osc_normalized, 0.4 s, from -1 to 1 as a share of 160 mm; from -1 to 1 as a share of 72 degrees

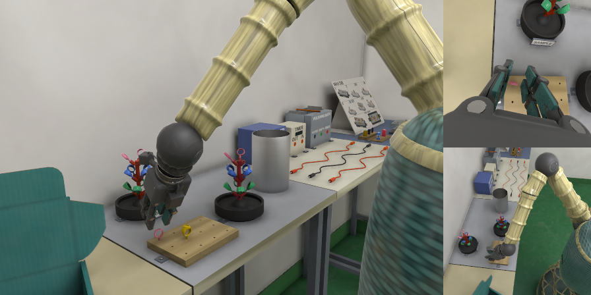R 666 22 900, 56 -15 -82, -26 -96 0, 28. Camera 41 515 1261, 63 -73 -26, -76 -65 -2

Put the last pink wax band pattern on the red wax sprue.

[0.002, -0.002, -0.119, 0.000, 0.000, 0.000, 0.51]
